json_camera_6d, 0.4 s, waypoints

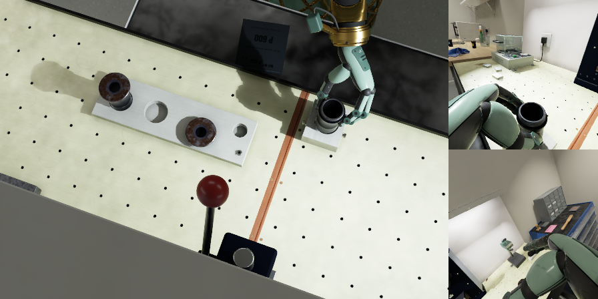R -46 -474 912, 18 98 8, -98 18 8, 81, tips 13 -10 103, 18 89 104, 3 90 105. L 181 -62 1161, -46 73 51, -77 -61 18, 33, tips 13 -14 104, 17 -59 106, 4 -59 105. Camera 1182, -3 -28 -96
{"right": {"position": [-0.046, -0.474, 0.912], "rotation": [-0.062, 0.094, -0.994, -0.981, 0.176, 0.078], "gripper": 0.081, "thumb": [0.013, -0.010, 0.103], "index": [0.018, 0.089, 0.104], "middle": [0.003, 0.090, 0.105]}, "left": {"position": [0.181, -0.062, 1.161], "rotation": [-0.444, 0.306, -0.842, -0.769, -0.612, 0.183], "gripper": 0.033, "thumb": [0.013, -0.014, 0.104], "index": [0.017, -0.059, 0.106], "middle": [0.004, -0.059, 0.105]}}

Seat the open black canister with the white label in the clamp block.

{"right": {"position": [-0.047, -0.474, 0.913], "rotation": [-0.062, 0.093, -0.994, -0.981, 0.176, 0.077], "gripper": 0.081, "thumb": [0.013, -0.010, 0.103], "index": [0.018, 0.089, 0.104], "middle": [0.003, 0.090, 0.105]}, "left": {"position": [0.181, -0.061, 1.165], "rotation": [-0.474, 0.319, -0.821, -0.768, -0.605, 0.210], "gripper": 0.018, "thumb": [0.013, -0.034, 0.100], "index": [0.017, -0.046, 0.102], "middle": [0.004, -0.052, 0.103]}}
